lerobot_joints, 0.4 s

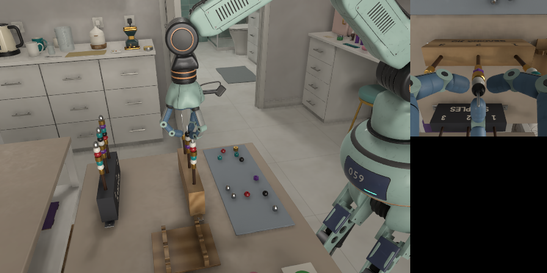R joints 21 31 79 4 61 -66, 522 -205 171, 0 0 -100, 73 68 0, 23, tips 0 -20 132, 17 9 132, -17 9 132. Torso joints 254. Base. Camera 816 456 562, -41 -78 -48, -88 48 -3
{"j1.pos": 21.3, "j2.pos": 31.4, "j3.pos": 79.3, "j4.pos": 3.7, "j5.pos": 60.9, "j6.pos": -65.8, "grip.pos": 16, "thumb_x.pos": 0.0, "thumb_y.pos": -20.0, "thumb_z.pos": 131.9, "index_x.pos": 16.9, "index_y.pos": 8.8, "index_z.pos": 131.8, "middle_x.pos": -16.5, "middle_y.pos": 8.9, "middle_z.pos": 131.7, "t1.pos": 253.8, "forward.pos": 0.0, "left.pos": 0.0, "turn_left.pos": 0.0}

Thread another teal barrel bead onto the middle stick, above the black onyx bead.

{"j1.pos": 23.0, "j2.pos": 27.5, "j3.pos": 80.1, "j4.pos": 3.9, "j5.pos": 64.0, "j6.pos": -67.4, "grip.pos": 18, "thumb_x.pos": 0.0, "thumb_y.pos": -21.0, "thumb_z.pos": 132.9, "index_x.pos": 17.9, "index_y.pos": 10.8, "index_z.pos": 132.8, "middle_x.pos": -18.1, "middle_y.pos": 10.0, "middle_z.pos": 132.6, "t1.pos": 253.8, "forward.pos": 0.0, "left.pos": 0.0, "turn_left.pos": 0.0}
